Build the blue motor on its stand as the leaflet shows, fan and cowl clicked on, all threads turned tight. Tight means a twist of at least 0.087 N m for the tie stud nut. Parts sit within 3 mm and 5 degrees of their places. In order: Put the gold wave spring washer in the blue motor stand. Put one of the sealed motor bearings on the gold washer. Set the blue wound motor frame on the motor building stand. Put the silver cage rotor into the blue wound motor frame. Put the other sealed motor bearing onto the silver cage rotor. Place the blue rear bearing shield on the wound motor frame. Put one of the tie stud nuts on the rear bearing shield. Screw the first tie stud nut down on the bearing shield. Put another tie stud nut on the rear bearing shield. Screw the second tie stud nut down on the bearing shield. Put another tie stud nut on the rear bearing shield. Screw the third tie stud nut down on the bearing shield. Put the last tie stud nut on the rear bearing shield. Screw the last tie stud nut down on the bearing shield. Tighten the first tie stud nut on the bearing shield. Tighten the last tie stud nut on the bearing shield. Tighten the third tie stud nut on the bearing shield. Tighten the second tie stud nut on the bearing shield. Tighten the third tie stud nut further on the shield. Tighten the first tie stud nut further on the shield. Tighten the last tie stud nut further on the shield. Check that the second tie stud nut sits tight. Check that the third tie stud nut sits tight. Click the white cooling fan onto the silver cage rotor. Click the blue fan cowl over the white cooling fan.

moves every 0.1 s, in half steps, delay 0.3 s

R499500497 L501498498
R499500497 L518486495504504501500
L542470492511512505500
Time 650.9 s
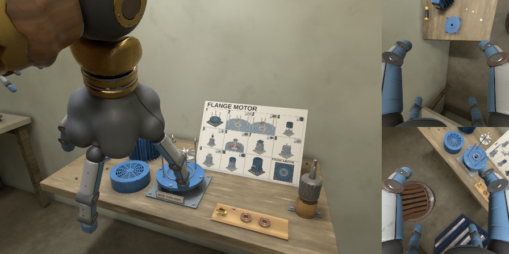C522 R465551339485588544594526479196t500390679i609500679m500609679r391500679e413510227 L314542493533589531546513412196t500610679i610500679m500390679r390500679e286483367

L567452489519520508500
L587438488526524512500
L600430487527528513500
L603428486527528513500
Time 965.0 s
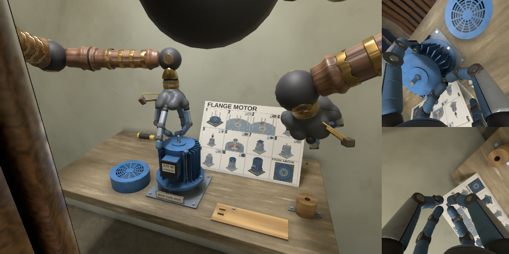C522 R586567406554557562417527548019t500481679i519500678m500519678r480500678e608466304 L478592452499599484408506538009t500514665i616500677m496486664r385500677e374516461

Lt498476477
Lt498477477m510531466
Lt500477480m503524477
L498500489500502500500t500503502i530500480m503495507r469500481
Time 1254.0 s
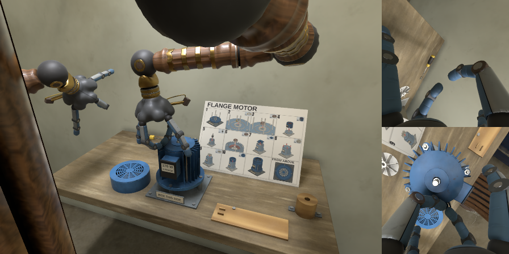C522 R469591431511599499438506422003t500490664i616500677m500512664r384500677e559507399 L396567486506557582411466530024t500522663i644500660m500478663r354500657e298545388

R501504498500506500500
R502504497502504501500
hold
hold
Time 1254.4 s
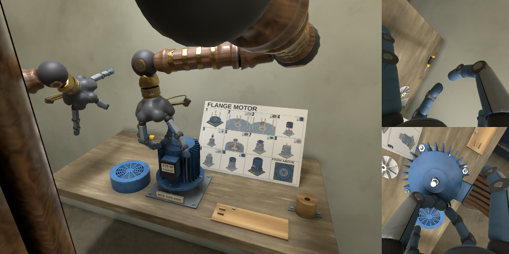C522 R469591431511599498434506425003t500490664i615500677m500512664r384500677e559508399 L396567486506557582411466530024t500522663i644500660m500478663r354500657e298545388

R502504497502510501500
R502504497503520502500
R502504497505524503500
R502504497505524503500
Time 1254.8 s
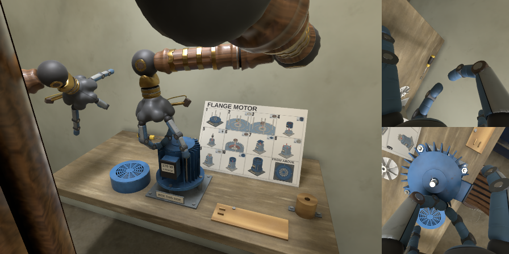C522 R469591431510599499433506426003t500490664i615500677m500512664r384500677e560508398 L396567486506557582411466530024t500522663i644500660m500478663r354500657e298545388

R501504498503516502500
hold
hold
hold
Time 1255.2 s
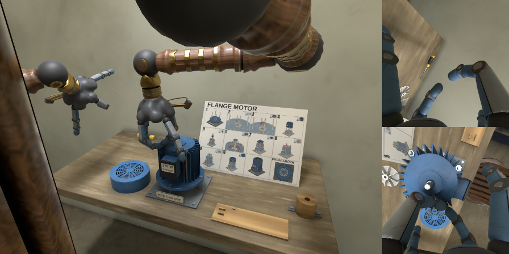C522 R469591431508600500422506438003t500490664i615500677m500512664r384500677e561511397 L396567486506557582411466530024t500522663i644500660m500478663r354500657e298545388

hold
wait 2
R501504498502510501500
R501504498503518502500e502506497
R502504497506522502500
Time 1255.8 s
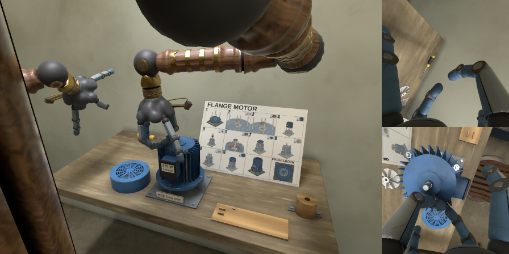C522 R469591431508600500420506440003t500490664i615500677m500512664r384500677e561511396 L396567486506557582411466530024t500522663i644500660m500478663r354500657e298545388

R501504498506522502500
R501504498503514502500
hold
hold
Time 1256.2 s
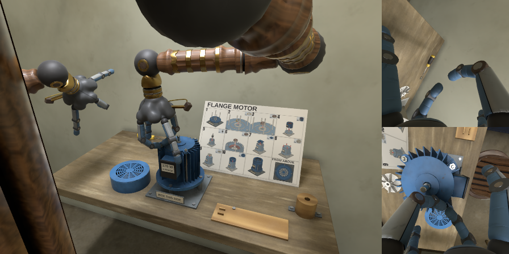C522 R469591431507600501414507450003t500490664i615500677m500512664r384500677e562512396 L396567486506557582411466530024t500522663i644500660m500478663r354500657e298545388

hold
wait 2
Rt501525475
R501498498
hold
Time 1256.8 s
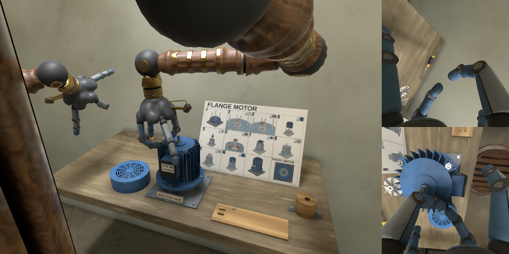C522 R469591431506600502411507455003t500490664i615500677m500512664r384500677e562513395 L396567486506557582411466530024t500522663i644500660m500478663r354500657e298545388

hold
hold
hold
hold
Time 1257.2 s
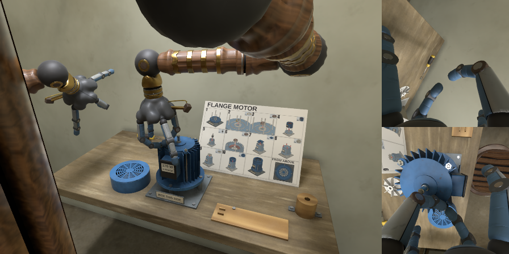C522 R469591431506600502411507455003t500490664i615500677m500512664r384500677e562513395 L396567486506557582411466530024t500522663i644500660m500478663r354500657e298545388

hold
hold
hold
Rt500516485m499476480
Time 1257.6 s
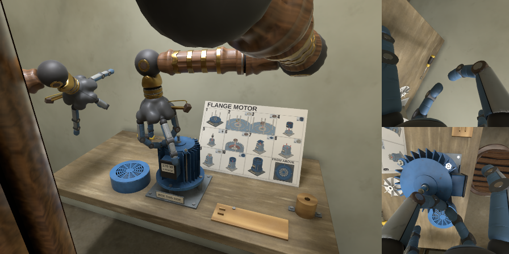C522 R469591431506600502411507455003t500490664i615500677m500512664r384500677e562513395 L396567486506557582411466530024t500522663i644500660m500478663r354500657e298545388

Rt500503498m500495497
Rt500499500m500501500
Rt500498500m500502500
Rt500497500m500503500
Rt500497500m500503500
Rt500493500i511500495m500507500r489500494
R501498496t500491499i517500491m500508499r480500489
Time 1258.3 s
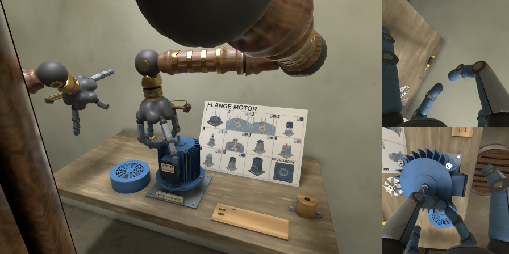C522 R469591431506600502411507455004t500489664i615500677m500512664r384500677e562513395 L396567486506557582411466530024t500522663i644500660m500478663r354500657e298545388

Ri521500488
Ri519500487r486500491
Rt500496500i513500490r488500491
Rt500497501i508500493r490500492
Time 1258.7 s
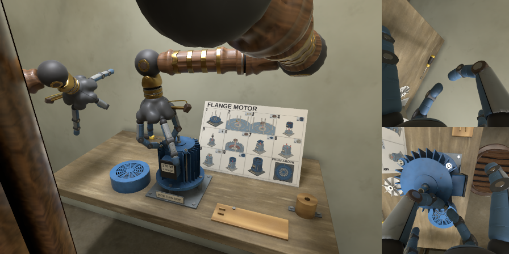C522 R469591431506600502411507455017t500482663i625500673m500519663r375500672e562513395 L396567486506557582411466530024t500522663i644500660m500478663r354500657e298545388

Rt500497501
Rt500497502r497500497
Ri501500499
Rt500496502r499500499
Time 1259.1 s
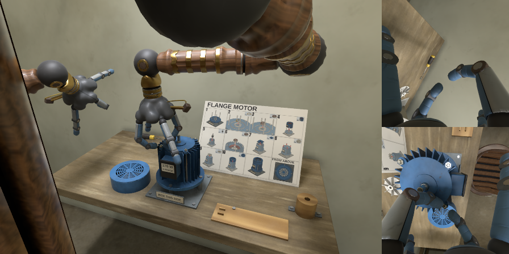C522 R468591430507600502411507455023t500479662i643500660m500522663r358500660e562513395 L396567486506557582411466530024t500522663i644500660m500478663r354500657e298545388

hold
hold
Rt500497502
hold
hold
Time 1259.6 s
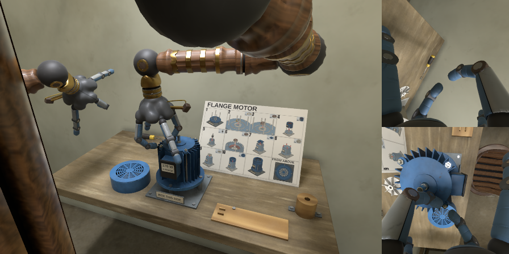C522 R468591430507600502411507455024t500478662i645500658m500522663r354500657e562513395 L396567486506557582411466530024t500522663i644500660m500478663r354500657e298545388

Rt500497502
hold
hold
Rt500500502m500498500
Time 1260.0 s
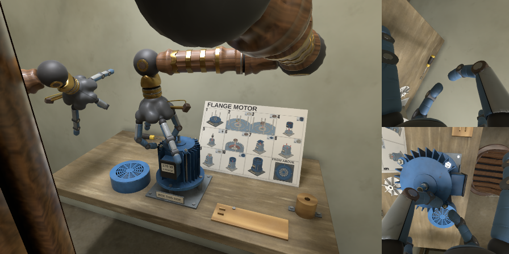C522 R468591430507600502411507455024t500478662i645500658m500522663r354500657e562513395 L396567486506557582411466530024t500522663i644500660m500478663r354500657e298545388

R506502499497494501500t500501499m500497498r500500501
R504502501492462497500t500509494i497500503m500486491r503500503
R503500499487426491500t500515488i494500505m500477482r507500506
R499498497486406488500t500516488i492500506m500477481r508500506
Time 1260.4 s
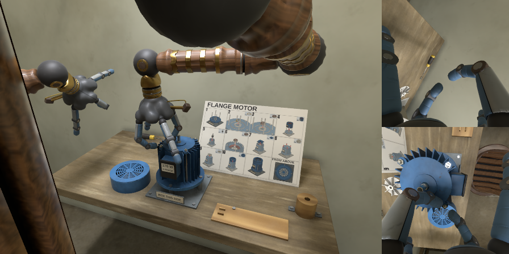C522 R468591430507600502411507455024t500479663i645500658m500522663r354500657e562513395 L396567486506557582411466530024t500522663i644500660m500478663r354500657e298545388

R498498496488402490500t500509495i492500506m500487492r508500506e471454529
R498500496491402489500t500492508i506500496m500512511r494500495
R499498497492406490500i506500495r492500494
R501498496494440494500i507500494
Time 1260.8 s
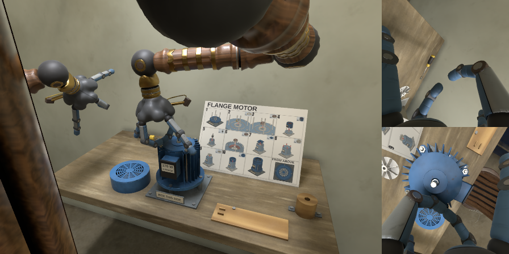C522 R469591431512599499442506419000t500490655i640500662m500506652r360500662e558507399 L396567486506557582411465530024t500522663i644500660m500478663r354500657e298545388

R502498497499478497500
hold
hold
R499500497499506502500t500502500m500498500
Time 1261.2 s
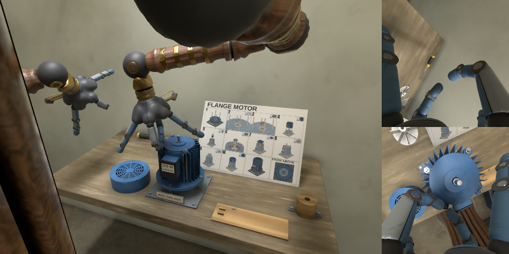C522 R469591431519598503502502400014t500483662i642500661m500516662r354500658e554499404 L396567486506557582411466530024t500522663i644500660m500478663r354500657e298545388

R499502497499512502500t500505500i504500496m500495500
hold
Rt500505500m500495500
Rt500505500m500495500
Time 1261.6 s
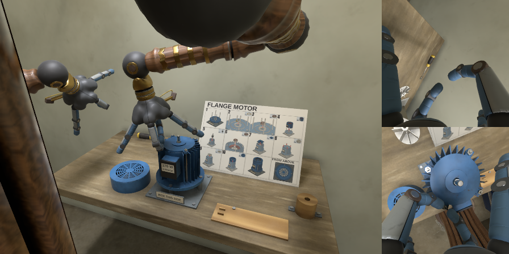C522 R469591431519598503502502400016t500483663i642500661m500518663r354500658e554500404 L396567486506557582411466530024t500522663i644500660m500478663r354500657e298545388

Rt500505500m500495500
Rt500501499m499498498
R501500496502502501500t500502497i503500498m499494495r502500502
R501502496502508501500i500500499r505500504
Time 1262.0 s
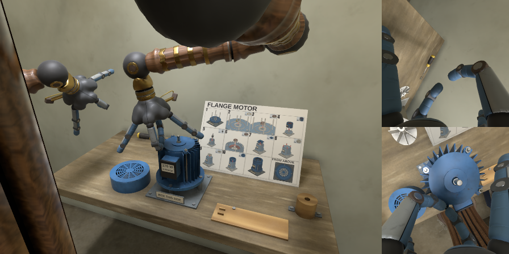C522 R469591431519598502498502400004t500488663i641500662m501512663r354500658e554500403 L396567486506557582411466530024t500522663i644500660m500478663r354500657e298545388

R501500498502514501500t500504497i498500501m500494496r506500505e500502500
R501500498502518501500t500505497i494500504m500494496r506500505
R501500498502518501500t500506497i492500506m500493496r508500506
Rt500506496i492500506m499492495r508500506
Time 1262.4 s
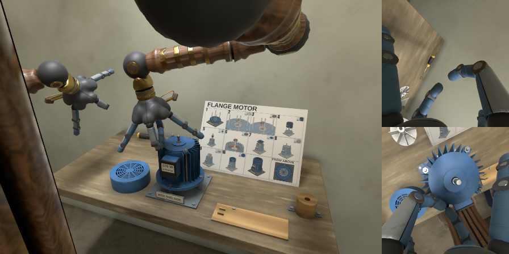C522 R469591431518598502496503400004t500488663i642500661m500511663r356500660e554501403 L396567486506557582411466530024t500522663i644500660m500478663r354500657e298545388

Ri492500505m499491494r508500506
Rt500507495i492500505m499490493r508500505
Ri492500505r507500504
Ri492500505r505500503
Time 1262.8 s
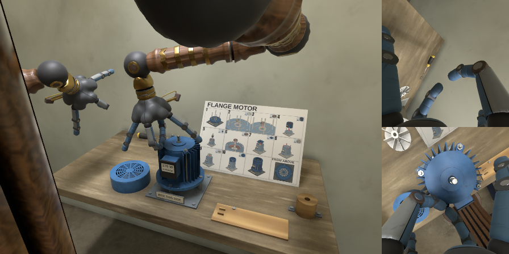C522 R469591431518598501485504401003t500489663i634500667m501512663r365500667e555501403 L396567486506557582411466530024t500522663i644500660m500478663r354500657e298545388

Ri491500505r506500503
Rr506500503
hold
Ri496500501r505500502
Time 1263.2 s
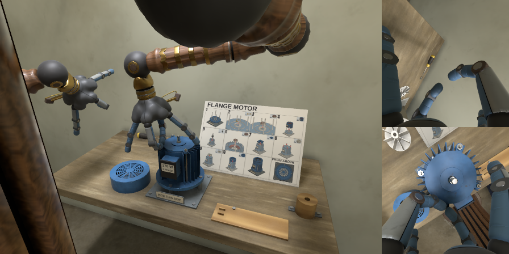C522 R469591431518598501485504401003t500489663i624500673m500512663r374500672e555501403 L396567486506557582411466530024t500522663i644500660m500478663r354500657e298545388

R502500497500502500500t500510491i501500499m500485488r502500501
R502500497500504500500t500511491i504500498m500484488r499500499
R502500497502506501500i507500497m500483487r496500498
R502500497502506501500t500512490r496500498
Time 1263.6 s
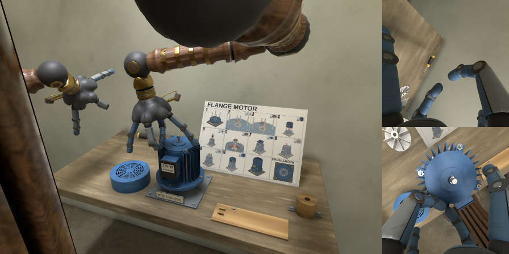C522 R469591431518598501484504401003t500489663i616500677m500512663r381500675e555501403 L396567486506557582411466530024t500522663i644500660m500478663r354500657e298545388

R502500497499506502500m500482486
R502502497499506502500t500513489m500481485
R502502497502506501500
R502502497502506501500t500514488i499500500m500480483r501500500
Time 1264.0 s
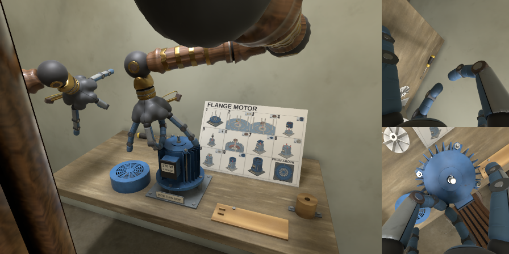C522 R469591431518598501480504402003t500489663i623500674m500511663r378500674e555502403 L396567486506557582411466530024t500522663i644500660m500478663r354500657e298545388

R502502497500506500500
R502502497500506500500t500515487i498500501m500479482r502500501
R502502497502506501500
R502502497502506501500i498500501m500477481r502500501
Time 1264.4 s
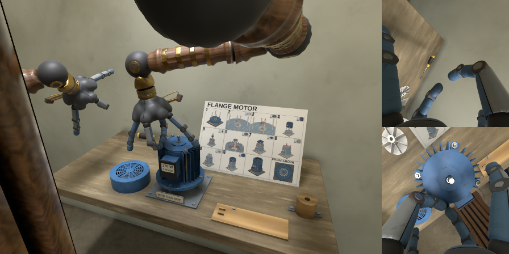C522 R469591431517599500476504403003t500489663i622500674m500511663r378500674e555502402 L396567486506557582411466530024t500522663i644500660m500478663r354500657e298545388

R502502497500506500500t500516486i497500501m500477480r503500501
R502502497500506500500
R502502497502506501500t500517485i497500501m500476479r503500501
R502502497502506501500
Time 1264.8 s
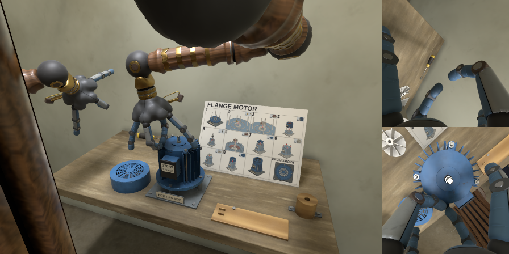C522 R469591431516599500471505404003t500489663i620500675m500511663r380500675e556503402 L396567486506557582411466530024t500522663i644500660m500478663r354500657e298545388

hold
R502502497500504500500i498500501r501500501
R502502497500506500500
R502502497501506503500
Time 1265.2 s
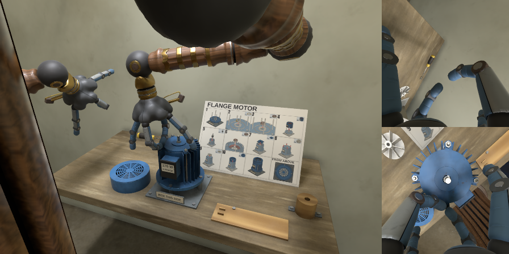C522 R469591431516599500467505406003t500489663i617500676m501511663r383500676e556504402 L396567486506557582411466530024t500522663i644500660m500478663r354500657e298545388

R502502497501506503500
R502502497502506501500
R502502497500506500500
hold
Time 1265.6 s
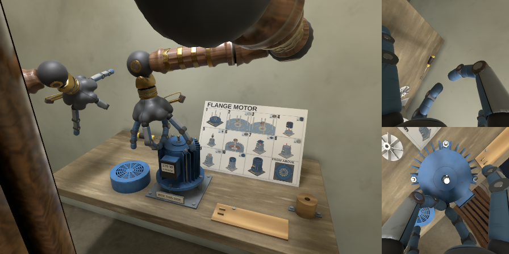C522 R469591431515599499464505407003t500489663i616500677m500512663r384500676e556504401 L396567486506557582411466530024t500522663i644500660m500478663r354500657e298545388

R502502497500500500500
hold
hold
hold
hold
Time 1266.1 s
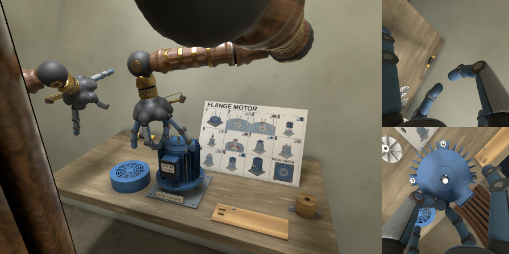C522 R469591431515599499461505408003t500489663i616500677m500512663r384500677e557505401 L396567486506557582411466530024t500522663i644500660m500478663r354500657e298545388

hold
hold
R501498498
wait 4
R502500497t500510492m500485489
R502502497t500501499m500498499
Rt500499500m500501500
Rt500498500m500502500
Rt500497500m500503500
Rt500497500m500504500
Rt500492500i513500494m500508500r488500494
Ri521500489m500508500r480500489
Ri517500490m500505500r480500488
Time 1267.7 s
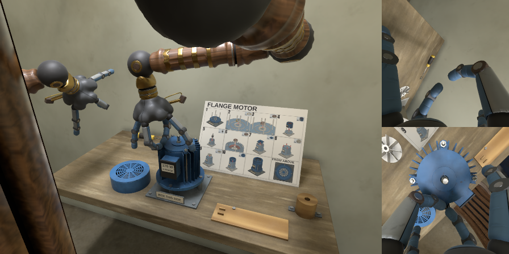C522 R469591431515599499461505408006t500487663i616500677m500513663r384500677e557505401 L396567486506557582411466530024t500522663i644500660m500478663r354500657e298545388

Ri515500489r484500489
Ri511500491r489500491
Ri510500492r493500494
Rr497500497
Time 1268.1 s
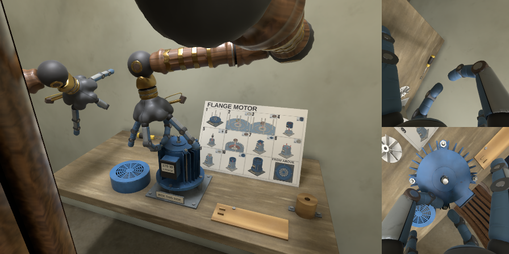C522 R469591431515599499461505408022t500480663i633500668m500521663r366500667e557505401 L396567486506557582411466530024t500522663i644500660m500478663r354500657e298545388

R499496497
Rr495500496
hold
R502498497
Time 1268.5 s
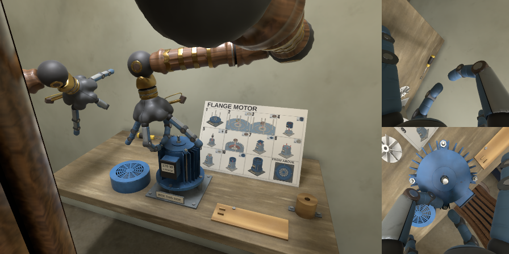C522 R469591431515599499461505408022t500479663i645500658m500521663r358500661e557505401 L396567486506557582411466530024t500522663i644500660m500478663r354500657e298545388

hold
hold
hold
hold
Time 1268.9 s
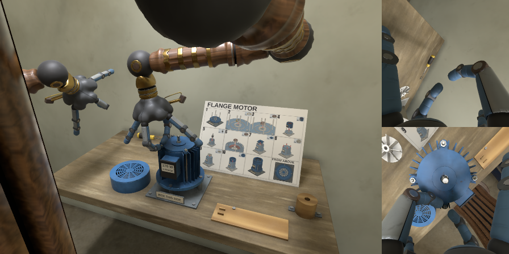C522 R469591431515599499461505408022t500479663i645500658m500521663r354500658e557505401 L396567486506557582411466530024t500522663i644500660m500478663r354500657e298545388

hold
R499498497498462496500t500501499
R499498497496424492500t500505497i498500502m500494496r502500502
R501498496494410491500t500503500i501500499m500498500r501500500e485460516
R501498496496408492500t500503498i499500501m500495497r501500501
R501498496496408495500t500507495i495500504m500489493r504500503
R502498497494416498500t500501500i501500500m500499500r497500498e508470498
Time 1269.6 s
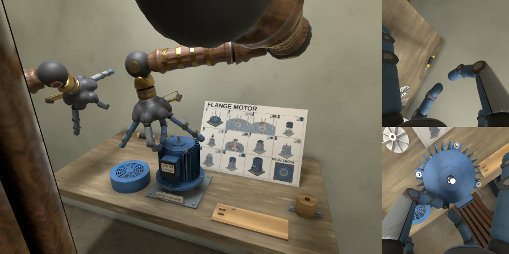C522 R469591431518598501488503401020t500481662i645500658m500520662r354500657e555502403 L396567486506557582411465530024t500522663i644500660m500478663r354500657e298545388

R505498496496448499500t500503499i497500503m500497498r500500499
R502498497t500495504i504500497m500506505r495500496
Rr495500496
Rr495500496
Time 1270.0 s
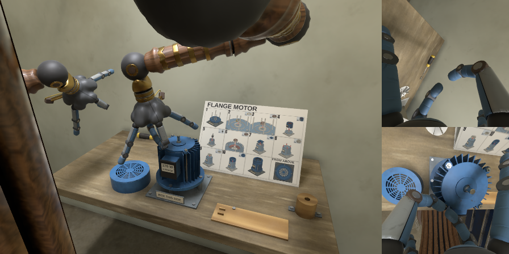C522 R469591431518598510553499415005t500487659i642500661m500511657r359500662e554494404 L396567486506557582411466530024t500522663i644500660m500478663r354500657e298545388

Rr496500497
hold
R502500497t500505500m500496501
R502502497
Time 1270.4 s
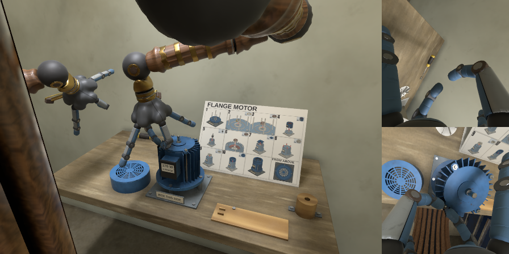C522 R469591431517598510560498420015t500482663i645500659m500517662r355500659e555493404 L396567486506557582411466530024t500522663i644500660m500478663r354500657e298545388

Rt500505500m500495500
Rt500505500m500494500
Rt500501500m500495500
Rt500499500m500495500
